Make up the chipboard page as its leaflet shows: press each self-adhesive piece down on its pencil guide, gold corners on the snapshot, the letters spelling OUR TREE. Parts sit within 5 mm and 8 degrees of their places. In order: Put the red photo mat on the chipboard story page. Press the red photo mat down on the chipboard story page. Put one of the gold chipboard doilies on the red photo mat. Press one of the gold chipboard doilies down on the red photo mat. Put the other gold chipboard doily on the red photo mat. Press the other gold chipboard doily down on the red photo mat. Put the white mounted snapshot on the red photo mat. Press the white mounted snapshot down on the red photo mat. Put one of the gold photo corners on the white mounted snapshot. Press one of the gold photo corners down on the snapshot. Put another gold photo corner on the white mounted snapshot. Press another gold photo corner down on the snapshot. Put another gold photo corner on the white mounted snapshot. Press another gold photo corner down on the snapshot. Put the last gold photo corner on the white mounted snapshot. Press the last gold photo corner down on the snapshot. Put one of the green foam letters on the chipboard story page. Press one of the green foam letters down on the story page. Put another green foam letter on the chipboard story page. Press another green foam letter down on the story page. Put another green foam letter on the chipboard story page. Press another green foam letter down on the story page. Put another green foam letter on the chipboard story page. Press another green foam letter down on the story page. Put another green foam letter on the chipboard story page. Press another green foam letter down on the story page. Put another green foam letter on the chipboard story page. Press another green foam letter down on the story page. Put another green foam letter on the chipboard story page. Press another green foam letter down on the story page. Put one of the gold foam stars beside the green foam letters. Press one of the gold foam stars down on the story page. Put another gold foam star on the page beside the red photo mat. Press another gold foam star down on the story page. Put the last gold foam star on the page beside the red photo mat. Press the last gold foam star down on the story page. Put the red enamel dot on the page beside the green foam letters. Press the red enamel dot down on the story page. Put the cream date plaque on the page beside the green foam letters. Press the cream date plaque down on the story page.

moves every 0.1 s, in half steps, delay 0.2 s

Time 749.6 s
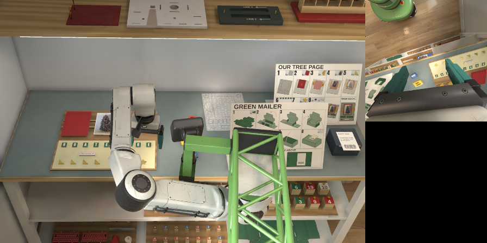C544 R479779506500600500401500510094e477739426

hold
R500496500
R500490500e500490500
R500478500e500478500
R500468500e500468500
R500460500e500462500
R500452500e500456500
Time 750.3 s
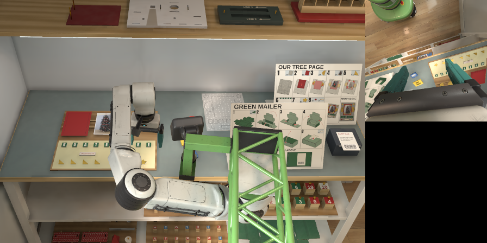C544 R479775506500600500400500510094e477735426

R502444499e501452502
R502450499e501454502
R500458500e500458500
R500460500e500458500
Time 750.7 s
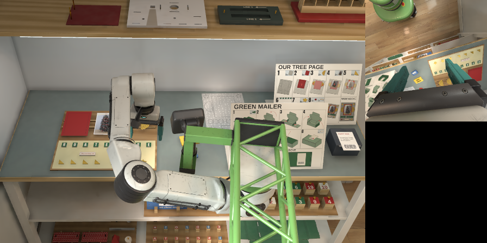C544 R479765506500600500400500510094e478725426

R500460500e500458500
R500458500e500458500
R500456500e500458500
R500456500e500458500
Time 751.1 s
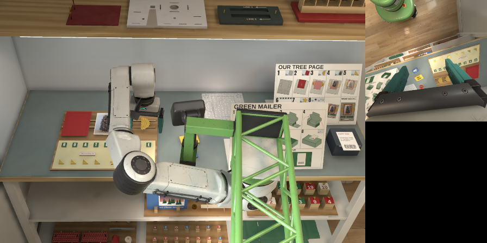C544 R479756506500600500400500510094e478717426

R502460499e500460500
R502462499e499462498
R500458500e500460500
R500458500e500458500
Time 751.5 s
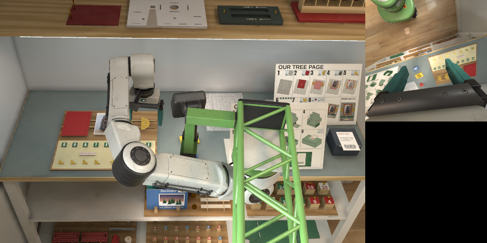C544 R479748506500600500401500510094e478708426

R500458500e500458500
R500458500e500458500
R500458500e500458500
R500460500e500458500
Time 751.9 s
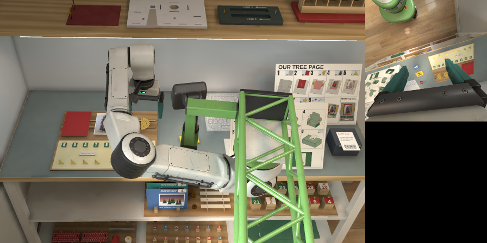C544 R479739506500600500400500510094e478699426

R500458500e500458500
R502458499e500460500
R502458499e500460500
R500460500e500460500
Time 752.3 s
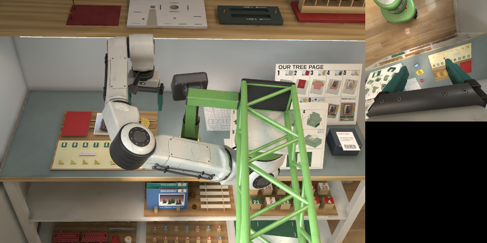C544 R479730506500600500400500510094e478690426

R500462500e500462500
R500470500e499466498
R500478500e497472497
hold
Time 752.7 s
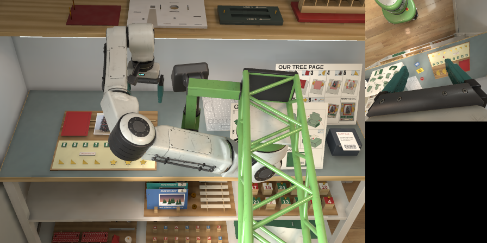C544 R479722506500600500401500510094e478682426

hold
hold
hold
hold
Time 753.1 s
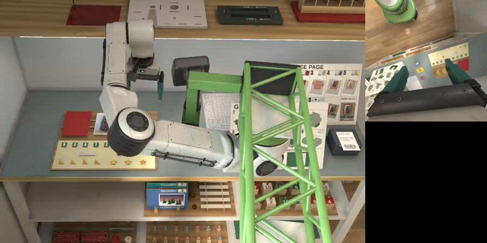C544 R479720506500600500401500510094e477681426

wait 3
R503500503502500499500
R502500506504500499500
R502502512506500498500
R502504514507500499500
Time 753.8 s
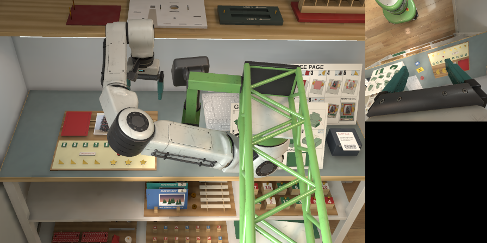C544 R479720507500600501401500510094e477681426

R504506517509500498500
R507504520510500497500
R507504523512500495500
R508506528515500496500
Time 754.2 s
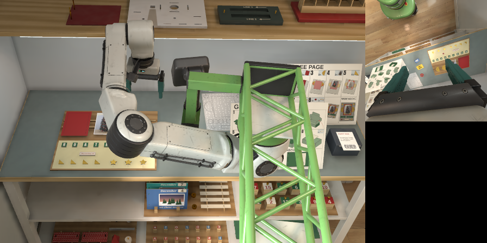C544 R480721510502600506401501510094e476684426

R507506530516500494500e488534505
R509504535519500494500e487538506
R508504538520498493500e488538508
R511504538520498493500e490536506
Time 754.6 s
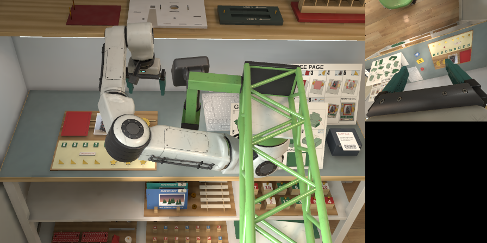C544 R481722516506598517401504510094e474690427

R514502541522498492500e490540506
R515500545525498489500e489546509
R515498545527498488500e489554509
R516496547527496488500e490554513
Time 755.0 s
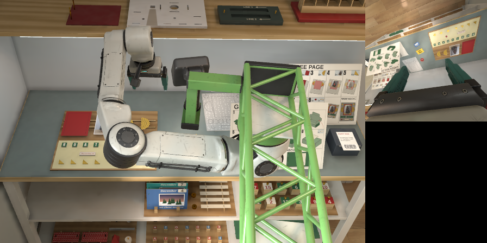C544 R484723524511594532401508510094e471699429

R516494550528496487500
R516490550528496484500
R515486548530494483500
R515482548531494481500
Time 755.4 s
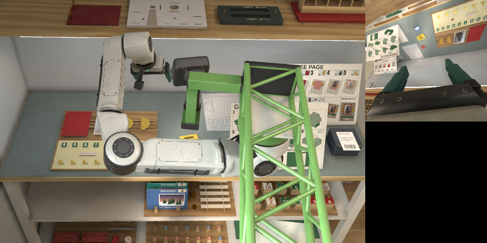C544 R487723535519585550402516510094e470710431

R515480548533492480500e500576521
R515476548534492479500
R512474545535490476500
R508470540535490473500
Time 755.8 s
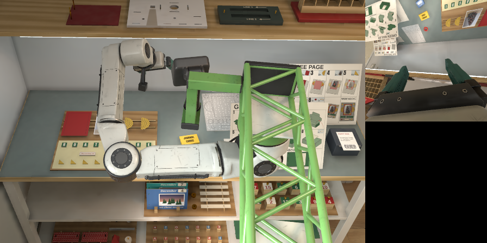C544 R490719545527568568404528510094e470724435

R504468539536490472500e514580520
R500466534536488472500e519588526
R495464528537486469500
R489462525535486467500
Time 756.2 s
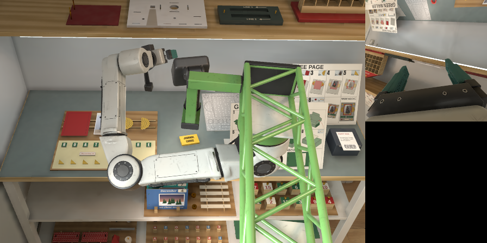C544 R492712553532543585411543512094e472741439

R483464520535486465500e531580521
R478468514535484465500e539586524
R471472506536484462500e545586522
R464474501536482462500e549582521
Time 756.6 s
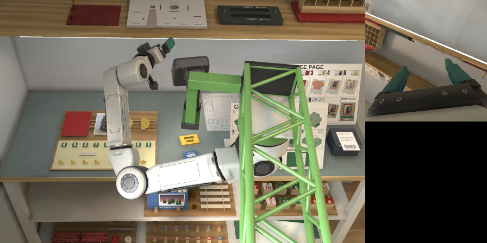C544 R489705558530512595422561517094e479757444

R456482495534482460500e555582521
R451488489535480457500e559580520
R446498480535478457500e565578518
R441508474533478456500e571576516
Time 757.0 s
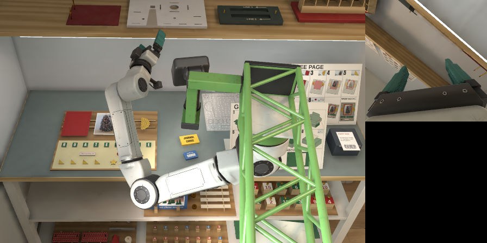C544 R481700558516481597439576525094e490774448

R439518468532478457500e577572516
R436530462532476457500e581568512
R437544454531474456500e589564509
R436558447529472454500e592560506
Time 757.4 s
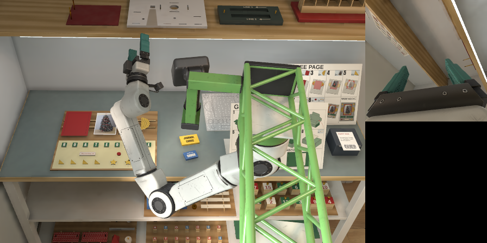C544 R468703553491458590460585536094e506789451

R439570441528472455500e596554505
R444582434526470457500e599548502
R449594428525468458500
R457604421525466458500
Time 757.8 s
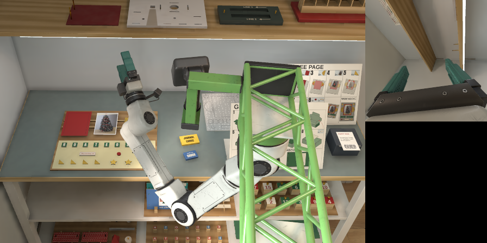C544 R455716541459449575480586547094e526801451

R463614410523464459500
R467620394523456459500
R468606385524452466500
R468566404522456479500
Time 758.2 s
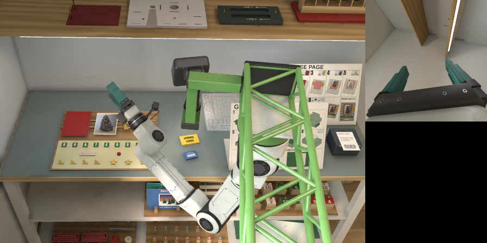C544 R446738523427455552492581558094e548807449

R466516432519466492500
R467480458518472500500e473496518
R470460471520476504500e463492531
R469450476525476505500e459490545
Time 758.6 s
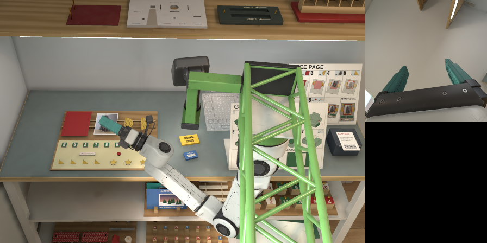C544 R439749506411460523485573567094e551808449

R469446476529474504500e457488555
R477456483528478502500e467486557
R486468486526480499500e476486555
R489476491526482496500e483484557
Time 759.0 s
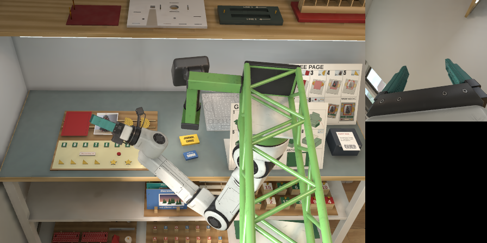C544 R434740501410456502472560575094e544806458

R494486492529482494500e491482560
R499496496530482493500e499482561
R504508499528484489500e508482562
R508518501528484487500e513480562
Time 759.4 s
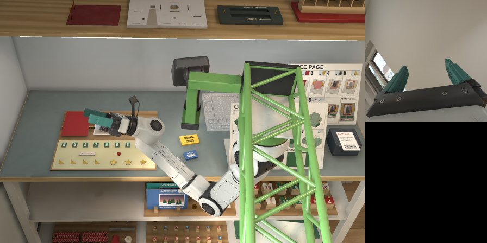C544 R432736499410461481463545581094e542802470

R515528505528484484500e521478561
R519536510527484482500e528478560
R523548512526484478500e533478561
R528560511525484474500e539474561
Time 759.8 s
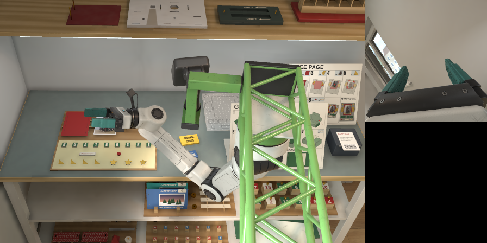C544 R434741500410475464458533585094e546798483

R529574507525482468500e543470563
R526590494525478458500e541462567
R517604480523478449500e533454569
R510610468523480444500e520446570
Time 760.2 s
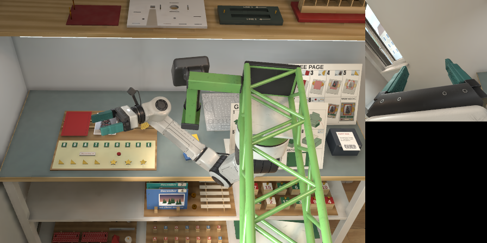C544 R439755501413502451453527584094e555792496

R504612462523482441500e505442567
R503610463523486441500e491438563
R505604469526492444500e481438558
R509598479530496448500e476438552
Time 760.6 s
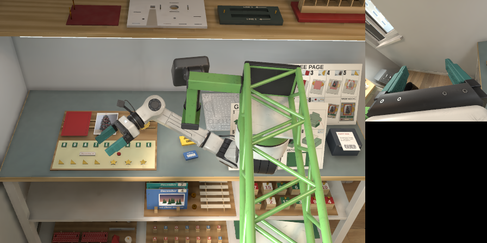C544 R441778495430543443454533582094e557781509

R514592488532498452500e469438547
R517584501532502454500e467436541
R520576514533506459500e466436537
R523568527535506465500e468436533
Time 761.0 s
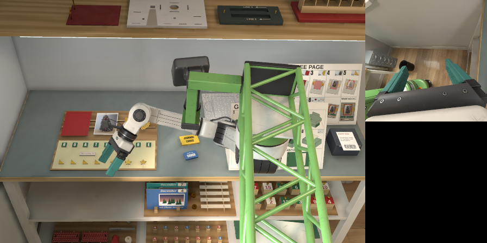C544 R443799491453576455464530588094e551768519

R525560539537508469500e466438529
R525550547538510473500e465440524
R523542554539510475500e464442520
R522532560539510478500e466444516
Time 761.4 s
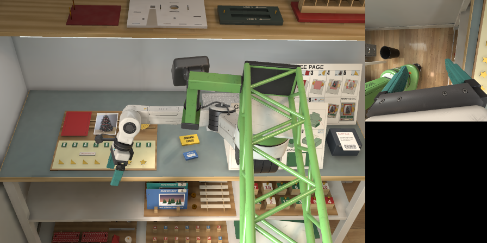C544 R448813498473594479476515596094e544755525

R522522563537510482500e469444513
R520514567536510487500e473444512
R517506567535510489500e474448509
R514500569535510491500e474450506
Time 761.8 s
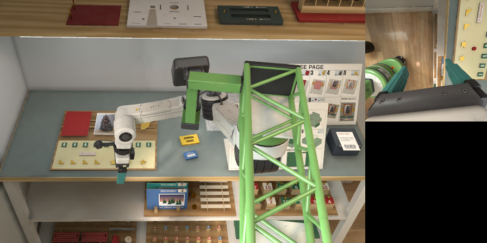C544 R453819510487599507483491598094e538743528

R512494566533510493500e474454504
R510488565532510494500e476454502
R508484562529508497500e477458501
R506480560528506499500e482462500
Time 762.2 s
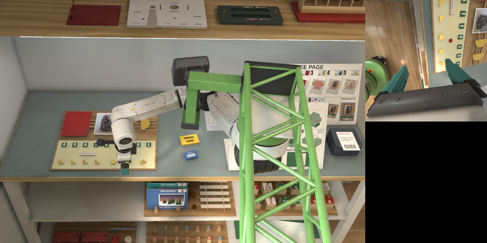C544 R456819525494595531489468594094e533734529

R504478554527506501500e483466499
R503478550524506501500e482470497
R502478546521506500500e485472497
R502476540518504500500e487474498
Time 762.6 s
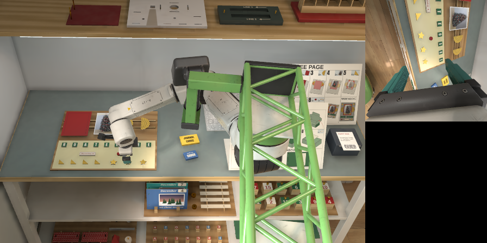C544 R457815537497587550494450586094e529726529

R501478536517502501500e487472498
R500480531515502503500
R501482526514502501500
R500484521511502501500
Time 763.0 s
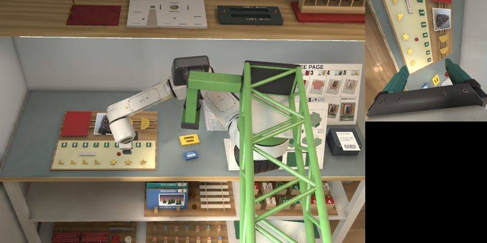C544 R458811545498579561496439579094e527721529

R500490516507502502500
R501492510504502502500
R501494504
R498498501502500499500e492494496
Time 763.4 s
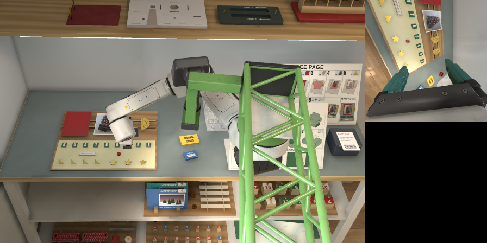C544 R458808550498575566498434575094e526719529

hold
hold
hold
B500501500
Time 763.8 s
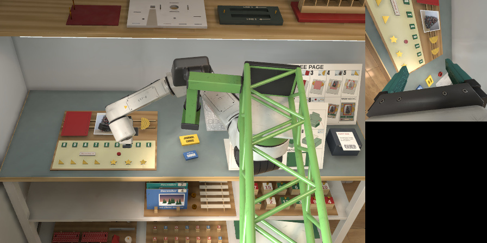C544 R457808550499574567498433574094e525719528

R502498499 B503506500
B507516500
B511526500
B515536500
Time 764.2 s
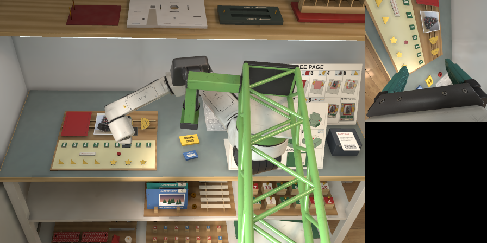C544 R455807551498574567498433574094e522719530

B519544500
B522550500
B524555500
B525558500
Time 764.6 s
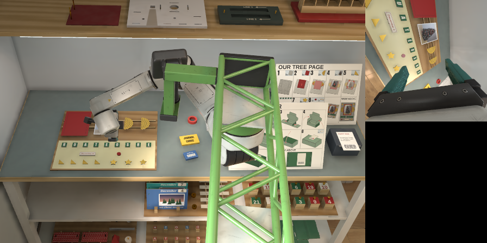C544 R437807561498574567498433574094e505719540

B525559500
B525559500
B524556500
B522551500
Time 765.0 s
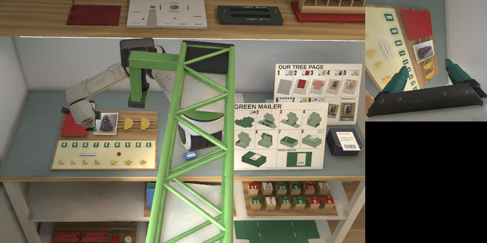C544 R412807575499574567498433574094e480719553

B519544500
B516537500
B512528500
B507517500
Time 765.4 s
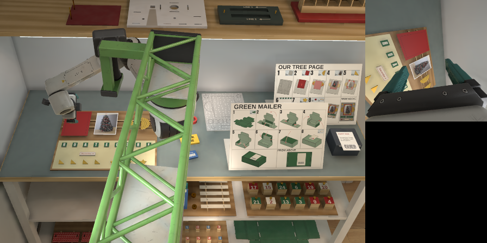C544 R393808585499574567498433574094e461719564

B503507500
hold
hold
hold
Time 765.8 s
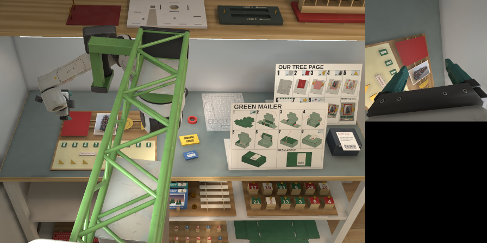C544 R389807588499574567498433574094e457719566

R500532500500500500462
R498568501
R498596501
R497602503503498500500
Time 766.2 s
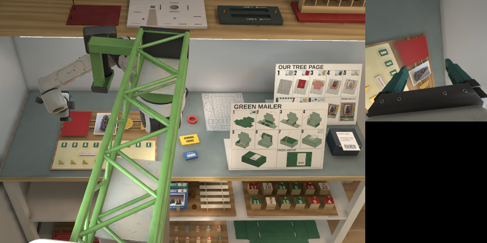C544 R389814588499574567498433574094e455723565

R497598497511498501500
R499584496521498500500
R499556493531498503500
R501532492537498503500
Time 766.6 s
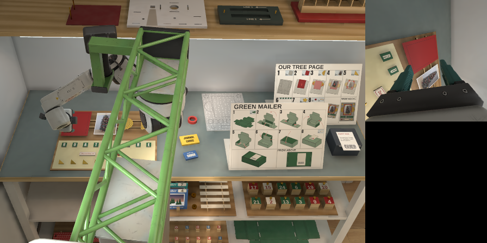C544 R388834588498569572498428569060e449738559

R499518490539500503500
R501514489541500502500
R501512489541500502500
R501512489538500502500
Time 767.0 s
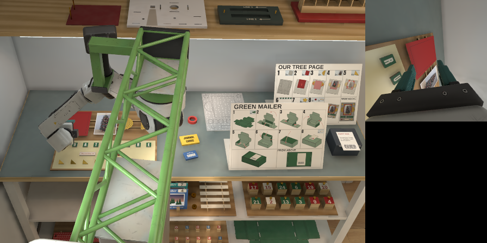C544 R388840586497547588498412547056e441748550

R501520492530500501500
R502526499518500500500
R501518502
R501506502
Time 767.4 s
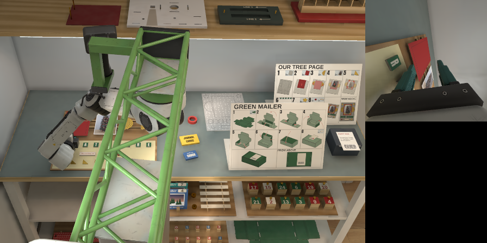C544 R388844585497527596499404527056e435759539

R499500511
R499500524
R499500533
R500500531
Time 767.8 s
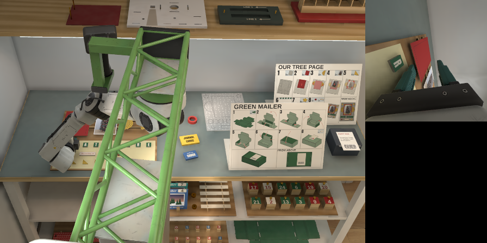C544 R388845587497526596499403526056e435760538

R499500530
R499500530
R498500528
R498498525
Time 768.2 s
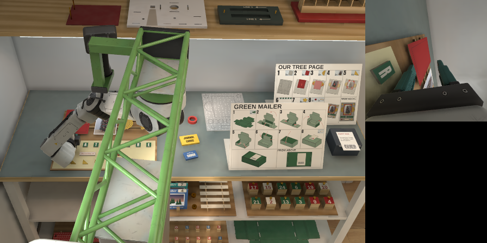C544 R388845594497526596499403526056e436760539

R500498516
R501500504
R499502493
R500502487
